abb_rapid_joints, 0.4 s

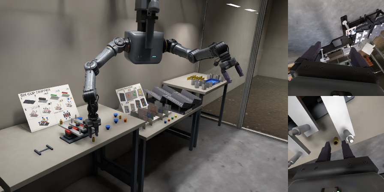R joints 43 52 -62 50 -64 -13 63, 462 -530 900, 0 0 -100, -26 97 0, 36. L joints 78 8 -22 37 -18 -87 21, 807 308 1357, 43 37 -83, -9 93 36, 94. Torso joints 631. Base. Camera 1877 -743 1658, -88 36 -31, 36 93 5
T_ROB_R: MoveAbsJ [43.2,51.5,-62.0,49.9,-63.6,-13.2,63.1], vmax, fine, tool0;
T_ROB_R: g_MoveTo 36.5;
T_ROB_L: MoveAbsJ [78.0,8.1,-22.2,37.2,-18.0,-87.4,20.9], vmax, fine, tool0;
T_ROB_L: g_MoveTo 94.0;
Set_torso [630.7];
Set_base [0.0,0.0,0.0];

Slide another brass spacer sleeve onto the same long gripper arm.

T_ROB_R: MoveAbsJ [43.2,50.2,-62.5,47.3,-62.5,-12.8,61.8], vmax, fine, tool0;
Set_base [-0.1,-0.1,0.0];
